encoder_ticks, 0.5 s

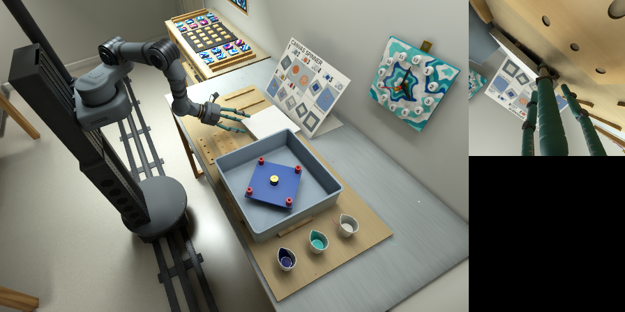R joints -37 93 73 113 -15 -75 106, 596 -222 871, 82 -25 -51, -49 14 -86, 69. Torso joints 828. Base. Camera 243 -1062 1737, 20 60 -77, 90 -42 -9
1625,3101,2875,3338,1873,1189,3259,69,828,0,0,2048

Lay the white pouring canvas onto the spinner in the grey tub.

1436,3132,2996,3235,2257,986,3364,104,828,0,0,2048
